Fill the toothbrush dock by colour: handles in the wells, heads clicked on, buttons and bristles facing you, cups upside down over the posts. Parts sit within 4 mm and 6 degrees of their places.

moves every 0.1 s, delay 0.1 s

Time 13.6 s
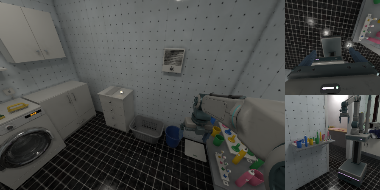C529 R567614335500600501599500485110e544528251

B555505588
B555505589
B555505589
B554505587
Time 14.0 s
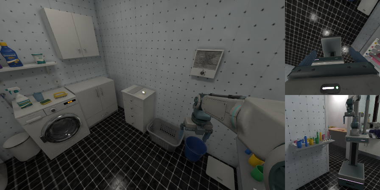C529 R567614335500600500599500485110e544528251

B553505586
B552505583
B550505580
B548504577
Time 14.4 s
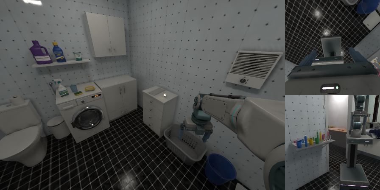C529 R567614335500600500599500485110e544528251

B545504572
B543504568
B540503565
B537503559
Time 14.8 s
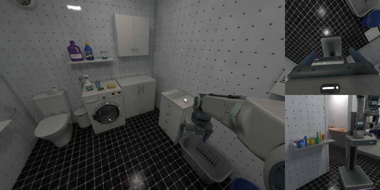C529 R567614335500600500599500485110e544528252

B534503552
B531502547
B527502539
R501500499 B522502533
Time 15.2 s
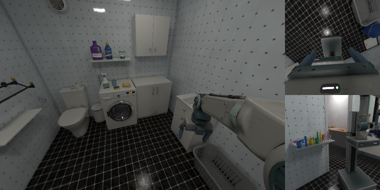C529 R567614335500600500599500485110e544528252

B518502528
B515501521
B511501515
R501500500 B506501509
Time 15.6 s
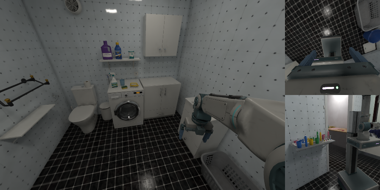C529 R567614334500600500599500485110e544528253

hold
B501501500
B502501495
B504501489
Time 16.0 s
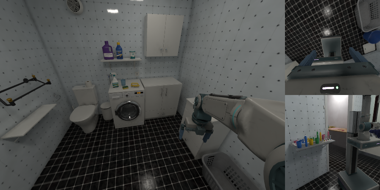C529 R567614335500600501599500485110e544528254

B506501481
B508501475
B509501468
B511501462
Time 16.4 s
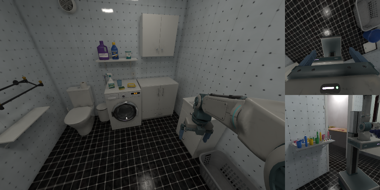C529 R567614334500600501599500485110e544528253

R501500500 B512500457
B514500451
B515500445
B517500440
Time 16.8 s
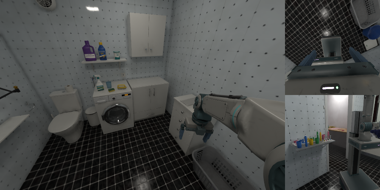C529 R568614335500600501599500485110e544528253

B518500435
B520499430
B521499424
R501500500 B522499420
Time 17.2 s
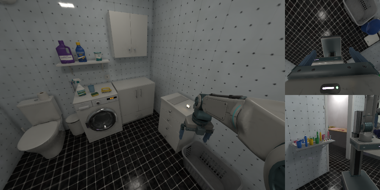C529 R568614335500600501599500485110e544528253

B523498416
B525498413
B526498409
B527497407
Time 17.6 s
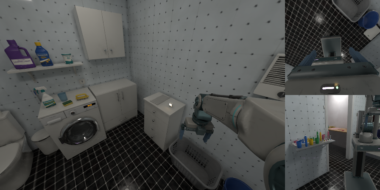C529 R568614335500600501599500485110e544528253

B527497404
B528497402
B528496402
B529496400
